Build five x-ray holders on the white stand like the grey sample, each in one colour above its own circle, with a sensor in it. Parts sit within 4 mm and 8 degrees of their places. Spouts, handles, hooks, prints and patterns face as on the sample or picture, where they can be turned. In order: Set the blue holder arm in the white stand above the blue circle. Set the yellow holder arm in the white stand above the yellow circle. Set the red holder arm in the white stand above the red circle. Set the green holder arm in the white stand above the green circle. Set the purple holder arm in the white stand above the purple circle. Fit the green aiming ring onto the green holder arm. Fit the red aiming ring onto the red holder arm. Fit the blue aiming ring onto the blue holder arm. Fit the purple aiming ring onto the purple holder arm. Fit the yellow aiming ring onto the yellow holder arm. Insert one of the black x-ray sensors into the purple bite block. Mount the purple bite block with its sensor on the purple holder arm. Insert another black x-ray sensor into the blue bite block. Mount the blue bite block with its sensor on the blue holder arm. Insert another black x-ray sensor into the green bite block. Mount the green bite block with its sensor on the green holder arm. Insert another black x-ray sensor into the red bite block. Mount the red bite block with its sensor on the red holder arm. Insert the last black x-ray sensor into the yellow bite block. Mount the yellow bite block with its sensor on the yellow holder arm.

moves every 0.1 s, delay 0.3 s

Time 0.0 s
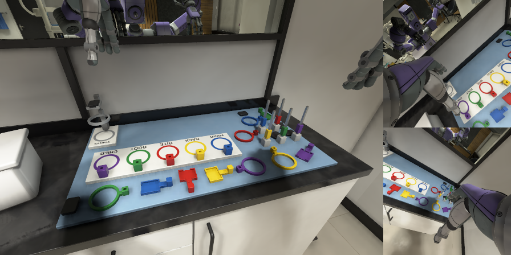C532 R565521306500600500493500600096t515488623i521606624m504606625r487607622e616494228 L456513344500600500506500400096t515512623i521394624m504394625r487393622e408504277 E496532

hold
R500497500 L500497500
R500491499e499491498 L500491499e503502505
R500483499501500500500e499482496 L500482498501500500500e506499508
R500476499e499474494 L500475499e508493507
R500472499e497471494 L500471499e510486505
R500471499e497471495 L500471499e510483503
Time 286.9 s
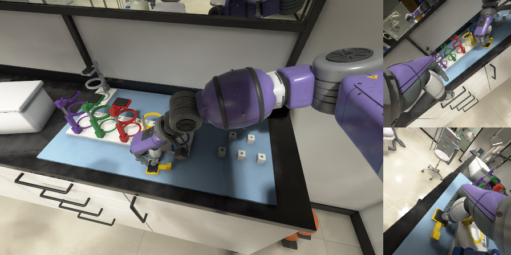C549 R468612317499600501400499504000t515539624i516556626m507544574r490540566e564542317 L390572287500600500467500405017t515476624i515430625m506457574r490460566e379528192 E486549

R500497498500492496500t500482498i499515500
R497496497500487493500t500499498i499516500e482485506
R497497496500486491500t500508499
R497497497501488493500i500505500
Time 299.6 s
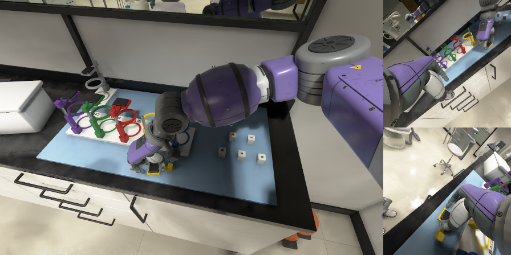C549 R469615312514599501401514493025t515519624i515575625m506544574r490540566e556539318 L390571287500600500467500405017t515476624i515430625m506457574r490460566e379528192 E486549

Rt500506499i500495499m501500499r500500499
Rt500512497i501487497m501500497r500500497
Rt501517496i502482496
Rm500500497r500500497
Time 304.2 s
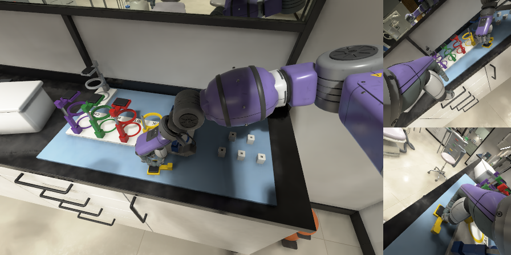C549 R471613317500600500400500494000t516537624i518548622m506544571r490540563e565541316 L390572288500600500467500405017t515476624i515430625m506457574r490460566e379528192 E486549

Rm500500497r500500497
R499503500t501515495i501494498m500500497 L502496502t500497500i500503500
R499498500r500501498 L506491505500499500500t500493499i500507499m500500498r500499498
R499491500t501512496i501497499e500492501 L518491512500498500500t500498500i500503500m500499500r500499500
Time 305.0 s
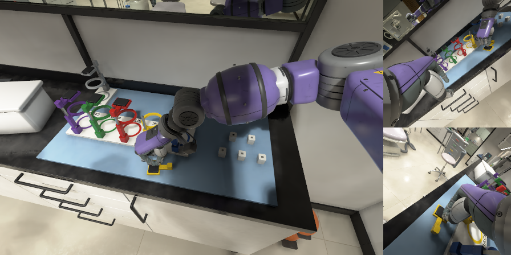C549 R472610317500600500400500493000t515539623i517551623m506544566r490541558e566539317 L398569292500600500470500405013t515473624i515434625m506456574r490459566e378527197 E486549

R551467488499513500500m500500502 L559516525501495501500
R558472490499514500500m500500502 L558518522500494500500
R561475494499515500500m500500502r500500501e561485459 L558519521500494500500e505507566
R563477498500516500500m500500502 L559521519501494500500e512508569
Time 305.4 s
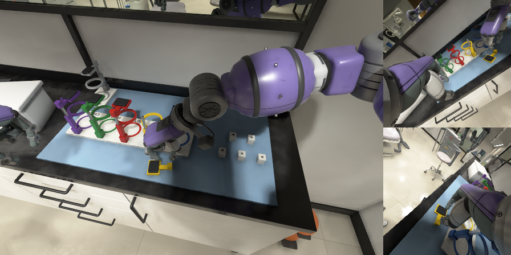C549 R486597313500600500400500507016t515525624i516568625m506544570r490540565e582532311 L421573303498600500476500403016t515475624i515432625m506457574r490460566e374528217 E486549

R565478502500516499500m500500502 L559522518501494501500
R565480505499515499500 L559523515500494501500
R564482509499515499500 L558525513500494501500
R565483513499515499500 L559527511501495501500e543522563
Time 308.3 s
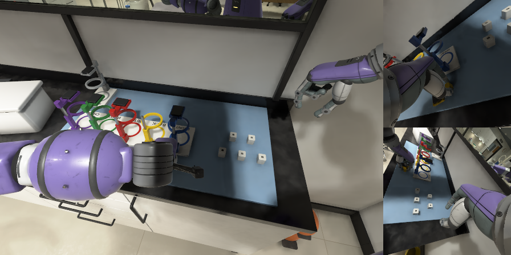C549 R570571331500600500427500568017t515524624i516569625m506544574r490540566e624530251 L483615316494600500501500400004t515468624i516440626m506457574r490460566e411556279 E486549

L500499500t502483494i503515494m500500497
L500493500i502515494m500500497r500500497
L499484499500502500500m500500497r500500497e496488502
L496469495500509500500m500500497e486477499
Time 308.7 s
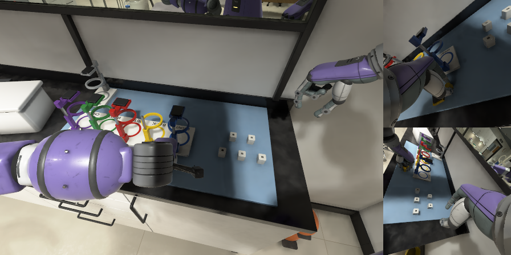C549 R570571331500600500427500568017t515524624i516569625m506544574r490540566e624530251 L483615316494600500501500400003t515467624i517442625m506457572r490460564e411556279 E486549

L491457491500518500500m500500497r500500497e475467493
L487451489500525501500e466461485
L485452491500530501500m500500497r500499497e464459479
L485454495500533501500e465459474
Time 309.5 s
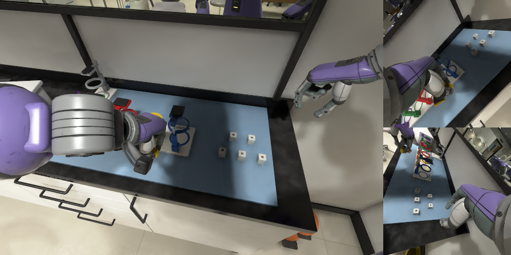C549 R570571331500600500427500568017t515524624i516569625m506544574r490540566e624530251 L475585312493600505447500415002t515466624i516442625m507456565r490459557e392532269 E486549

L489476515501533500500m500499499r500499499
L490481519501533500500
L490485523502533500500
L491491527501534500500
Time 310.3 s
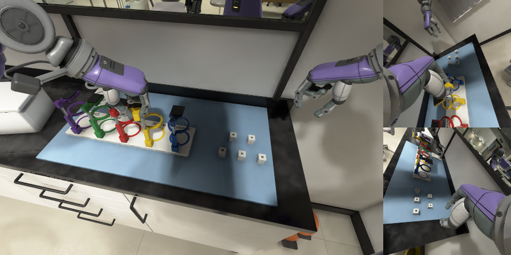C549 R570571331500600500427500568017t515524624i516569625m506544574r490540566e624530251 L467569327499599511400500492003t515466624i516442625m507454563r490457556e393527269 E486549

L499517510501507500500
L499509502
L499504500
hold
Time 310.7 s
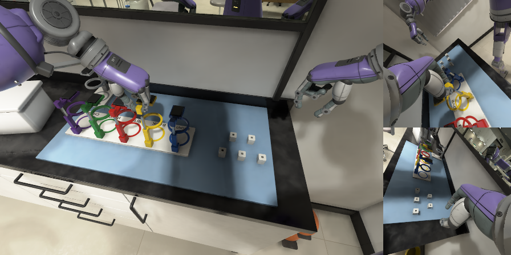C549 R570571331500600500427500568017t515524624i516569625m506544574r490540566e624530251 L465575335503599512402500518003t515466624i516442625m507454563r490457556e400532276 E486549

hold
hold
L500501501
L499502503
L499503502
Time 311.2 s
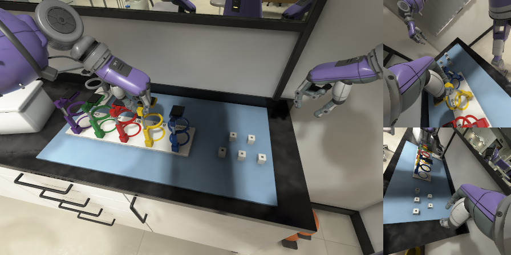C549 R570571331500600500427500568017t515524624i516569625m506544574r490540566e624530251 L465577335503599512402500518003t515466624i516442625m507454563r490457556e400532277 E486549

L500504501
L500504500
L500505500
L500505500
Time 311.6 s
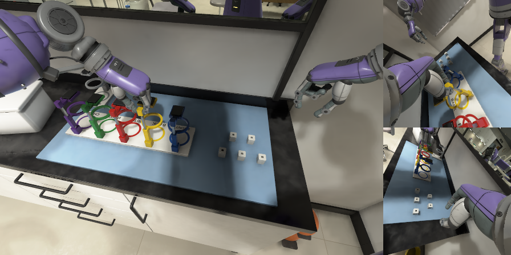C549 R570571331500600500427500568017t515524624i516569625m506544574r490540566e624530251 L465578336503599512402500518003t515466624i516442625m507454563r490457556e400533277 E486549

L500505500
L500504500
L500504500
L500505500
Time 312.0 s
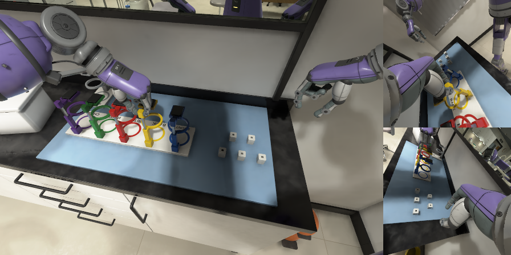C549 R570571331500600500427500568017t515524624i516569625m506544574r490540566e624530251 L465580336503599512402500518003t515466624i516442625m507454563r490457556e401534277 E486549

hold
hold
hold
Lt504477491i504522490
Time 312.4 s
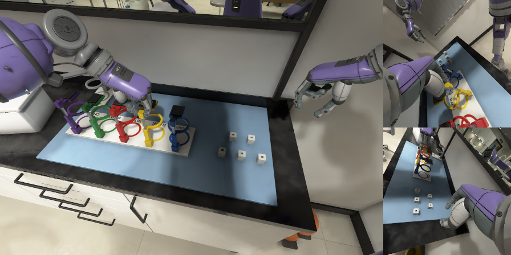C549 R570571331500600500427500568017t515524624i516569625m506544574r490540566e624530251 L465581336503599513402500518003t515466623i516442625m507454563r490457556e401534277 E486549

Lt504473489i505526488
L499509500500501500500
L499515500
L499518500
L499517500
L499512500
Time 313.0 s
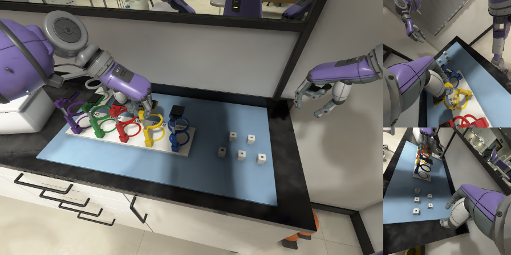C549 R570571331500600500427500568017t515524624i516569625m506544574r490540566e624530252 L465582336503599513402501519002t515466623i516442625m507455563r490457556e401536277 E486549

L499512500t503474489i505527487
L499512500499500501500
hold
L498511500t502480492i503521491
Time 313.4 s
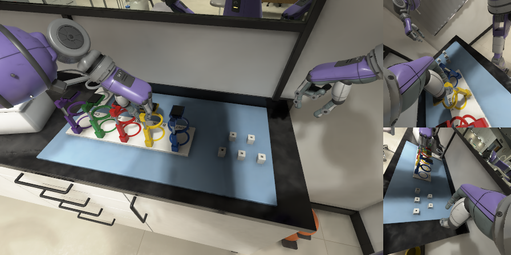C549 R570571331500600500427500568017t515524624i516569625m506544574r490540566e624530252 L465584337503599513402501519002t515465623i516442625m507455563r490457556e401537278 E486549

L498508500t501493498i501507498
L499504500t500501500i498500500
L500500500t500502500i493498500
L500499500t501502500i498498500
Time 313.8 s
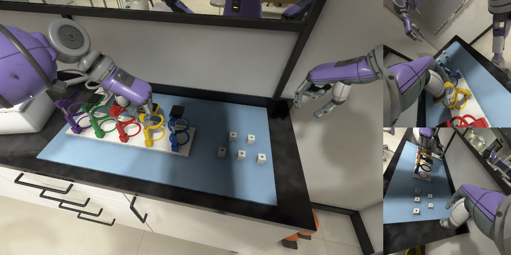C549 R570571331500600500427500568017t515524624i516569625m506544574r490540566e624530252 L465584337503599513402501519002t515465623i523442625m507455563r490457556e401537277 E486549

L500498500t501502500i499498500
L500498500t501505500i498494499m500501502r500501502
L500493499i498494500m500501505r500501505
L499486498t500502501i498497500m500500505r500501505e498490499
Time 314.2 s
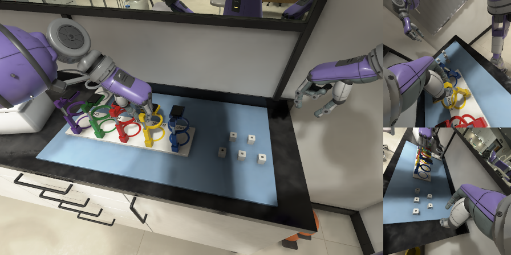C549 R570571331500600500427500568017t515524624i516569625m506544574r490540566e624530251 L465584336502599512402500519006t514468623i517439625m507455563r490457556e401537277 E486549

L497478496500499500500t500504501i499496500m500500505r500501506e495486497
L493474493500497500500i500497500m500499504r500501505e492485493
Re500503501 L486476489499493500500m500500502r500501504
L478481484499488500500m499500502
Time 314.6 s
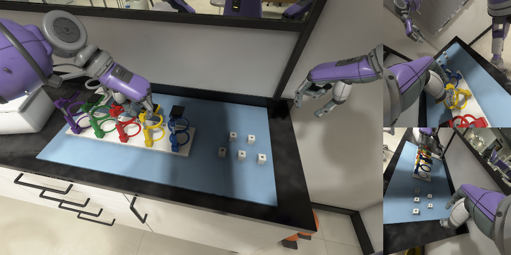C549 R570571331500600500427500568017t515524624i516569625m506544574r490540566e624530251 L464579335502599513402500518014t515473624i515433625m507455568r490459561e400533276 E486549

L466488476498481500500m499500502r500500501
L456489471498476500500r500500501
L449494467497473500500m500500502e464493441
L447497466497471499500e468494435
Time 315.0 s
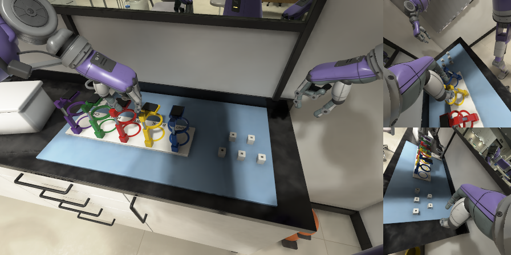C549 R570571331500600500427500568017t515524624i516569625m506544574r490540566e624531251 L455570329500599512400500502018t515476624i515431625m506455571r490460565e390529267 E486549

L446500466497470499500e475497433
L446501466497470499500m500501501e482499433
L446503466497470498500
L446504466497470498500m500501501
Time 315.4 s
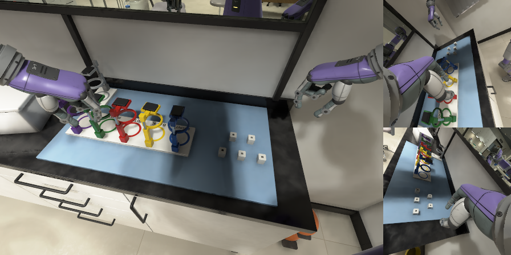C549 R570571331500600500427500568017t515524624i516569625m506544574r490540566e624531251 L434569315497600508407500462018t515476624i515430625m506456573r490460566e377527241 E486549

L445503467498470499500m500500501
L445503467498470499500
L448504468498472498500
L453504470498475498500
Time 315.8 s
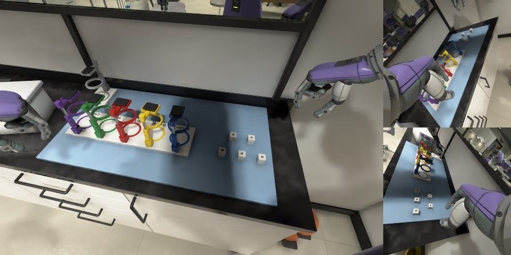C549 R570571331500600500427500568017t515524624i516569625m506544574r490540566e624531252 L412570301497600503432500427017t515476624i515430625m506457574r490460566e374527213 E486549

L465503478499481499500
L476502486499487499500e506503481
L490501494499494500500
L496500499
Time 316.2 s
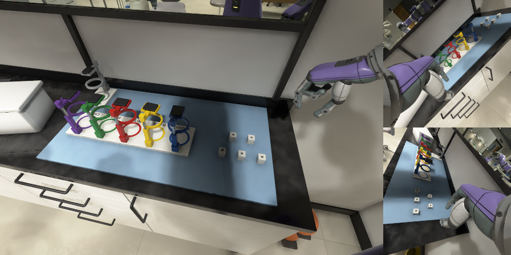C549 R570571331500600500427500568017t515524624i516569625m506544574r490540566e624531252 L393571289499600501462500408017t515476624i515430625m506456574r490460566e378527194 E486549

hold
R500500500
R499499500t500497500i500503500
R496493501t500491500i500509500
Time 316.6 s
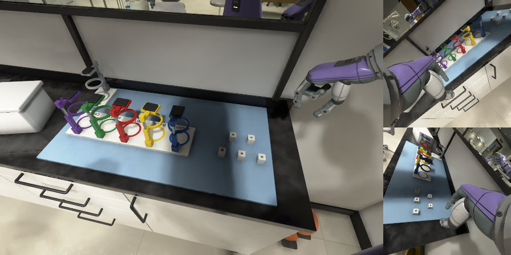C549 R570571331500600500427500568017t515524624i516569625m506544574r490540566e624531252 L390572288499600500467500406017t515476624i515430625m506456574r490460566e379528192 E486549

R490488502500499500500t500486500i500514500
R474485505500497500500
R457486508499495500500
R444490510499493501500
R439495511500492501500
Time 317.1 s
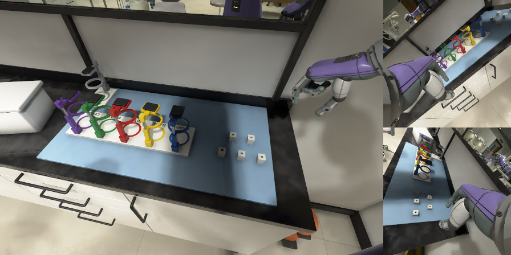C549 R568568332500600500426500567033t515514624i516580626m506544574r490540566e623530256 L390571288499600500467500406017t515476624i515430625m506456574r490460566e379528192 E486549

R436498511500492501500
R436500510500492501500
R438502510500493501500e470488549
R436503511500492501500e465487549
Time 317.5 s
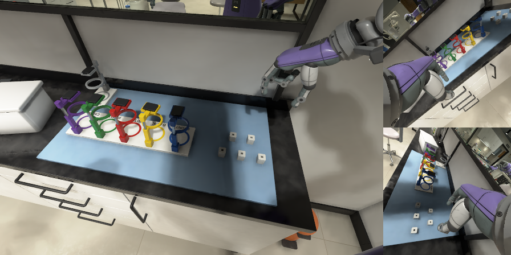C549 R545565336500600499420500560039t515510624i516583625m506544574r490540566e617525275 L390572288499600500467500406017t515476624i515430625m506456574r490460566e379528192 E486549

R437504511500492500500
R438505511500492501500
R438506511500493501500
R438507511500493501500e450498536
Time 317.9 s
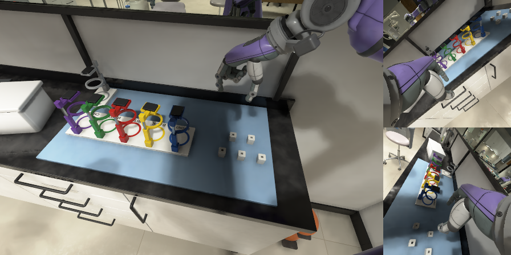C549 R519565340499600498414500550039t515510624i516583625m506544574r490540566e603520295 L390571287499600500467500406017t515476624i515430625m506456574r490460566e379528192 E486549

R439510510500492501500e448499531
R439513510500492501500e446502527
R444517509500493501500e449508522
R451522508500494501500e454512517
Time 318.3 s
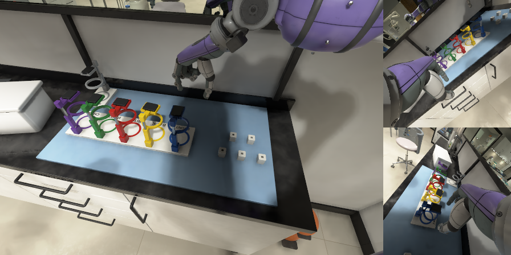C549 R493568344499600497409500541039t515510624i516583625m506544574r490540566e582519310 L390571288499600500467500406017t515476624i515430625m506456574r490460566e379528192 E486549

R467522506
R485517503501499500500
R497510501
hold
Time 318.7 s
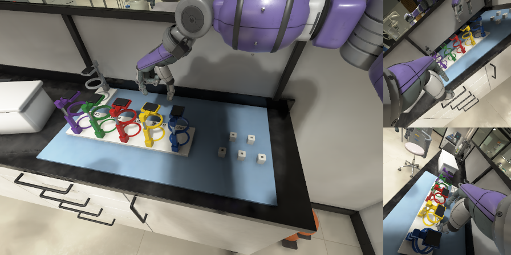C549 R471575347499600496405500532039t515510624i516583625m506544574r490540566e563523318 L390571288499600500467500406017t515476624i515430625m506456574r490460566e379528192 E486549

hold
hold
R500508501500499500500
R500515501t500504500i500497500
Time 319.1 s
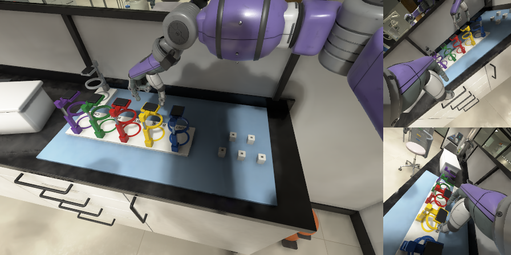C549 R469579348499600497405500531039t515510624i516583625m506544574r490540566e562524318 L390571288499600500467500406017t515476624i515430625m506456574r490460566e379528192 E486549

R500517501t500506500i500495500
R500512500
R500508500t500504500i500495500
Rt500503500i500495500
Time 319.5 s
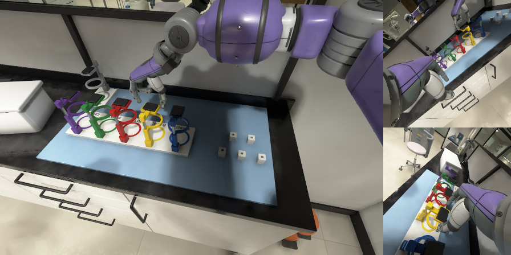C549 R469583348499600497405500531036t515512624i516582625m506544574r490540566e562527318 L390571288499600500467500406017t515476624i515430625m506456574r490460566e379528192 E486549

Rt500503500i500495500
Rt500499500i499500500
Rt500504500i500496500r500500499
Rt501509499i501491499m500500497r500500497
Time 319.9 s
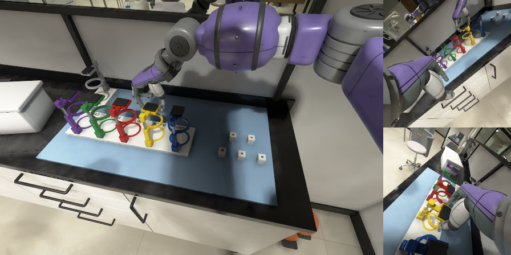C549 R469585348499600497405500531029t515516624i516576626m506544574r490540566e562528318 L390571288499600500467500406017t515476624i515430625m506456574r490460566e379528192 E486549

Rt501513498i502487498
Rm500500497r500500497
R500500500500499500500t500514498i501486497m500500497r500500497
R499499500500498501500m500500497
R498499500500496501500m500500497r500500497
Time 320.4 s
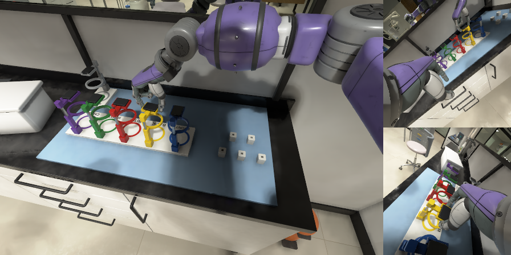C549 R469585348499600497405500531027t515518624i516575626m506544571r490540563e562528318 L390571288499600500467500406017t515476624i515430625m506456574r490460566e379528192 E486549

R498498501500495500500t501514498m500500497
R498498501500495500500m500500497r500501497
R498498501500495500500
R498499500500495500500m500500497r500501498
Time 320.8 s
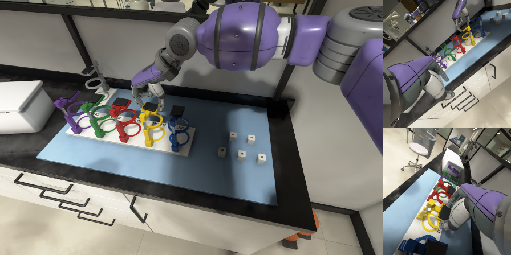C549 R468585348498600497403499526027t515517624i515574625m506544567r490540559e561529318 L390571288499600500467500406017t515476624i515430625m506456574r490460566e379528192 E486549

R499499501
Rm500501498r500501499
hold
hold
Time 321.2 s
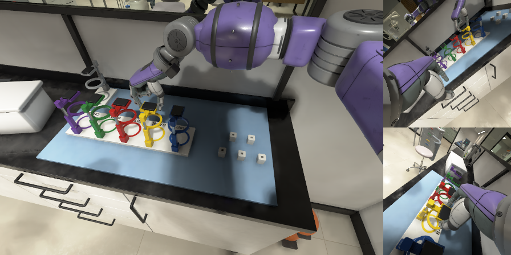C549 R467585349499600497402499520027t516517624i515574625m506544564r490542557e560530319 L390571288499600500467500406017t515476624i515430625m506456574r490460566e379528192 E486549

R499499500500499500500
R498500500500497500500
R498500501500496500500
R498500501500497500500
R499500501500498500500
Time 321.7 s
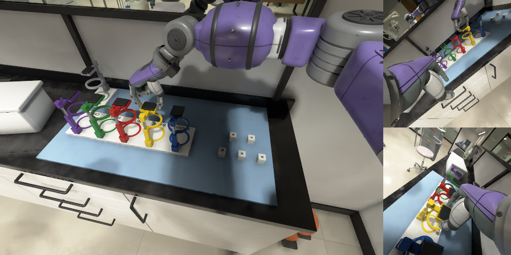C549 R467584349499600497402499519027t516517624i515574625m506545563r490542556e560530319 L390571288499600500467500406017t515476624i515430625m506456574r490460566e379528192 E486549

hold
hold
R500500500t499514498r500501499
Rt499511498i501490498
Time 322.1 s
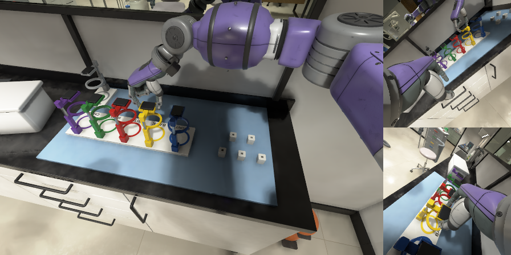C549 R466584349499600497401499515027t516517624i515574625m506545563r490542556e558531319 L390571288499600500467500406017t515476624i515430625m506456574r490460566e379528192 E486549

Rt500504500i501497500r499500500
Rt500499500i500501500r500499501
Ri500501500
Rt500498500i500502500
Rt500498500i500502500
Rt500494500i500506500m500500502r500500501
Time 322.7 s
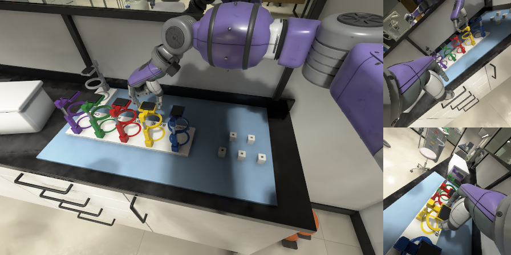C549 R466584349499600497401499515029t516516625i515576626m506545563r490542556e558530319 L390571288499600500467500406017t515476624i515430625m506456574r490460566e379528192 E486549

Ri500507500m500499506r500499505
Rr500498506
Rm500500506r500498506
Rm500500506r500499504
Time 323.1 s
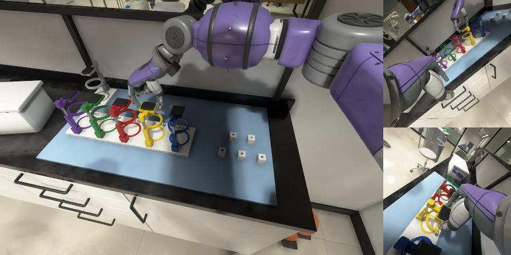C549 R466584349499600497401499515035t516512625i515580626m506545564r490542557e558531319 L390571288499600500467500406017t515476624i515430625m506456574r490460566e379528192 E486549

Rr500500503
R500499500
R500495500t499501500m500500501
R500490500
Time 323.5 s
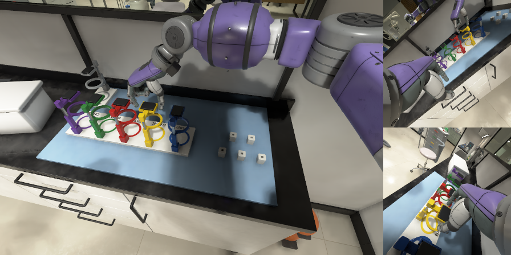C549 R466584349499600497401499515040t516509625i515584625m506544572r490540564e558531319 L390571288499600500467500406017t515476624i515430625m506456574r490460566e379528192 E486549

R500483500
R500480500e500487500
R500485500
R500495500
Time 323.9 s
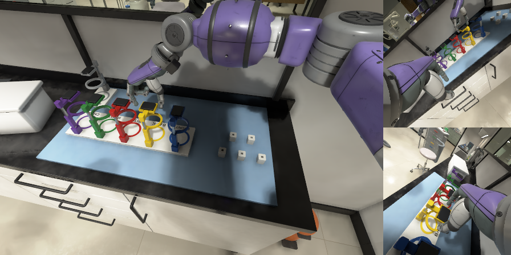C549 R467582349499600497401499515039t515510625i515584625m506544574r490540566e559529319 L390571288499600500467500406017t515476624i515430625m506456574r490460566e379528192 E486549

hold
hold
hold
hold
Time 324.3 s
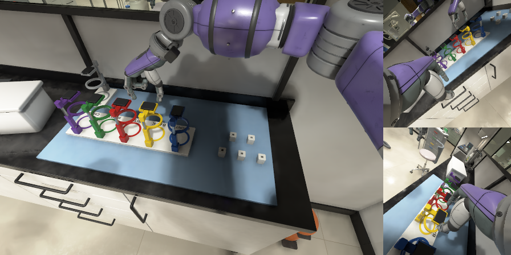C549 R467577349499600497401499515039t515510625i515584625m506544574r490540566e559526319 L390571288499600500467500406017t515476624i515430625m506456574r490460566e379528192 E486549

R503493499t500505500i500495500
R508486499500501500500t500510500i500489500
R524481497501504500500t500511500i500488500
R540481494501507500500t500510500i500493500
R555484491500509500500t500503499i500496499e553488482
R560491489500510500500t500499500i500498500e555492477
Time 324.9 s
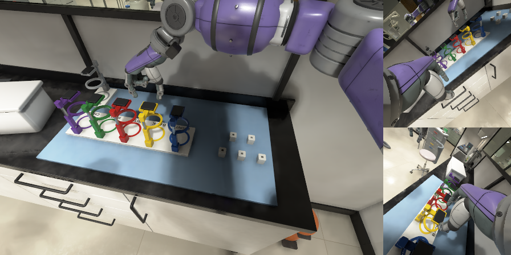C549 R469573349499600497401499516029t515517625i515576626m506544574r490540566e563524318 L390571288499600500467500406017t515476624i515430625m506456574r490460566e379528192 E486549

R563496489500511499500t500499500i500499500e557496471
R562499489500510499500t500505499i500495499e553501468
R563500489500510499500t500502500i499498500e551503463
R563502489500510499500t500502500i500498500e548505459
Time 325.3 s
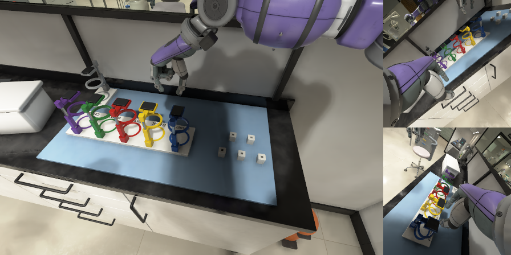C549 R488568346498600498404499527021t515522624i515571625m506544574r490540566e580521312 L390571288499600500467500406017t515476624i515430625m506456574r490460566e379528192 E486549

R562502489500510499500t501506499i501495499m500500499r500500499
R563503489499511499500t500501500i500499500m500500501r500500501
R563502489500511500500i499502500m500500501
R562503489500510499500r500500501
